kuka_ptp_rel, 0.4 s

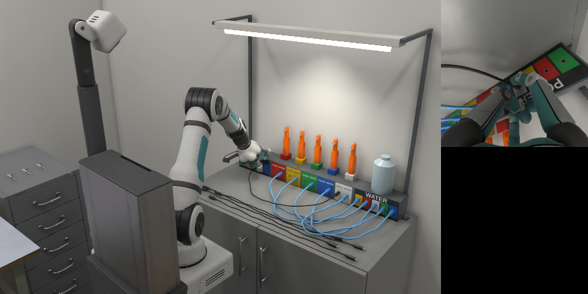R joints -29 35 91 -30 27 48, 706 287 45, 53 3 -84, 84 5 54, 39, tips 0 28 100, 8 -10 144, 16 22 108, -16 22 108, -11 -10 146. Torso joints 528. Base. Camera -586 -856 875, 63 67 -39, 72 -70 -3

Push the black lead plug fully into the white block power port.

PTP_REL {A1 -0.36, A2 -0.91, A3 2.05, A4 -1.52, A5 -0.83, A6 1.93}
SET_base({forward 0.4, left 0.1, turn_left -0.04})
